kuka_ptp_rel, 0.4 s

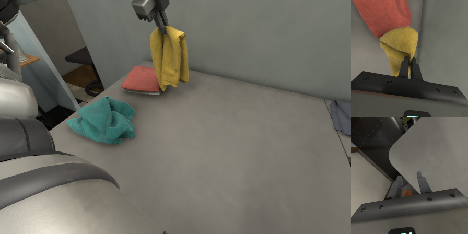R joints 102 66 -78 136 -70 102 -93, 288 -222 953, 0 1 -100, 24 97 1, 38. L joints 134 64 -119 89 -84 74 110, 534 398 1039, 51 2 -86, 86 -5 51, 7. Torso joints 306. Base. Head 36 46. Camera 106 47 1180, 57 41 -72, 58 -81 0

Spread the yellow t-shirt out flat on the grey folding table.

L: PTP_REL {A1 -2.63, A2 1.69, A3 -0.52, A4 -4.67, A5 -8.02, A6 -6.23, A7 5.88}
L: GRIP(7.3)
